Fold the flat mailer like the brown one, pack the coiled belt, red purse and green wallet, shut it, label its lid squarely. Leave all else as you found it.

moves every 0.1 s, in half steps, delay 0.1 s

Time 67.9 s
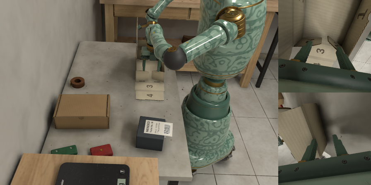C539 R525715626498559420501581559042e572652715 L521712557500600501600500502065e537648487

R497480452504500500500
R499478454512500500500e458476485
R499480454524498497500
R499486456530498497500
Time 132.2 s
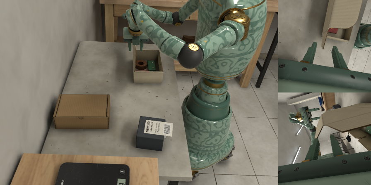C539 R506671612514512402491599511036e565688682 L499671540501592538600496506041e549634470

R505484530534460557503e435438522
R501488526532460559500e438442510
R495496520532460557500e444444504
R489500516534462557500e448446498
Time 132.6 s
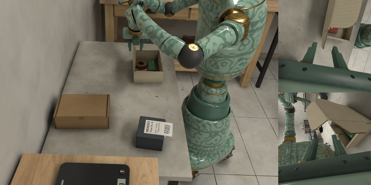C539 R506668617530546416444580524039e551675685 L499672540501592538600496506041e549634470

R484502511534462557500e454452492
R482506507532462555500e460454491
R480506505532462557500e468448501
R478506507532462557500e474454503
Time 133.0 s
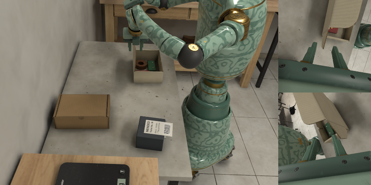C539 R501669619524577441410541517039e542664684 L499671540501592538600496506041e549634470

R478506507532462555500e478462499
R478504505526468547500e484476495
R484500501519478533500
R492500500509488518500
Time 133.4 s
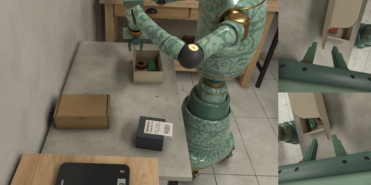C539 R497670620506592462400505498039e539658683 L499672540501592538600496506041e549634470

hold
hold
R502498500500502500500
hold
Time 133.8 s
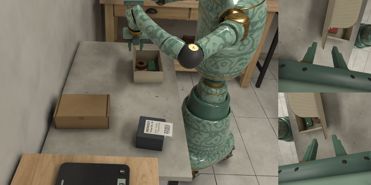C539 R496670620504593463400503497039e539658683 L499671540501592538600496506041e549634470

R502502500 L502500500500502502500
R506512492500500506500 L504510500500502506500
R509524484500500510500 L506524502500500510500
R507540478 L504540512
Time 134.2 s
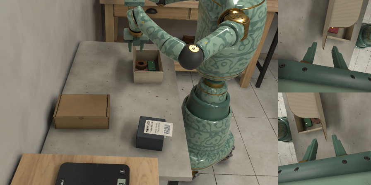C539 R497673619500593463400499497039e540662682 L499674540498593538600501505041e550636469

R503552476500500502495 L499552520500500502493
R499544482e511540474 L497544518
R500528488500500500466 L500530512500500502461
R502512494 L502512506
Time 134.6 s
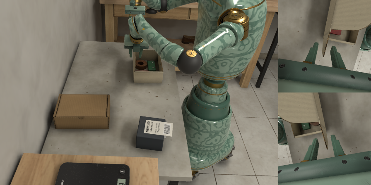C539 R497683615499593463400498497004e542670678 L499684544497593538600502505004e549641471

L502502502
hold
R502502498500504500500 L502502502500496498500
R508502498500522500500 L508502502500476500500
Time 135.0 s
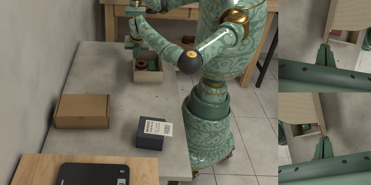C539 R498683615499593463400498498002e543670678 L499684544496593537600502506002e549641471

R514504496498546500500 L514502504500452500500
R522504493498572500500e521512519 L522504509500426500500
R526504489498592500500e515506517 L526504513502408500500
R525504483498598498500e500490508 L523504517502402498500
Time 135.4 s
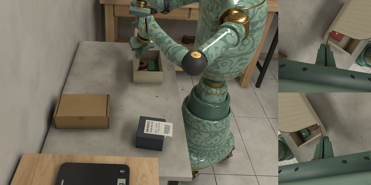C539 R502683614479592467412497547002e547672682 L504684545477592532584502555002e553640467

R523504479498600498500e480472499 L519504521500400498500e469484527
R517504475498598498500e461458485 L515502525500402498500
R513504472498596498500e445444470 L511502526502404498500
R507504476498582498500e447440464 L505502524502418498500
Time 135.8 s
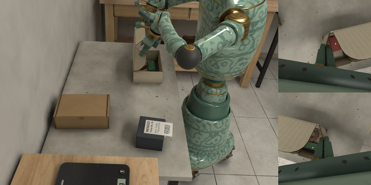C539 R506683609461592489470498595002e539663679 L507684551461592509523500597002e544634475

R505504480494562498510 L501502520504438498510
R507500482470518497509e511506516 L503498516528480499509
R509490482442470498505e576576563 L507492516558528502505
R515478482430446506500 L513482516570554508500
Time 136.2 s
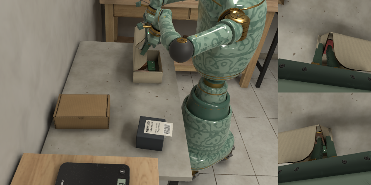C539 R507683605463589475485521597018e541664682 L508684555461589523506478597017e547638473

R519472483432440512523 L519474517568562514524
R521470485432452510500 L523470519568550512500
R520464487430470502531e591562517 L521466517572530504530
R516458491432488486500e568550500 L516458513568512490500
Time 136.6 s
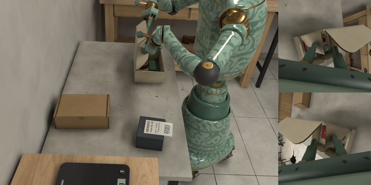C539 R511676601477560424455563563071e564680691 L512677558472560575540437566071e568648458

R508458494441498468530e542530495 L506454504561502472530
R492468500456504446500e506506496 L490466500550496450500
R476486503471506425497e474484499 L474484497535492427497
R472500503485502419500e456474498 L472498497519498421500
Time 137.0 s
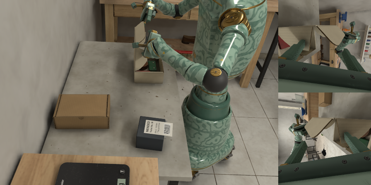C539 R510670601492537407488592537098e566682691 L510671557485537592508408538097e571651458

R476510503494496428500 L476508497508504428500
R480514501500494436500 L480514497504508436500
R480514501502492440482 L482514497504510438482e457520539
R482516501502492440500 L484516499502508438500e460534545
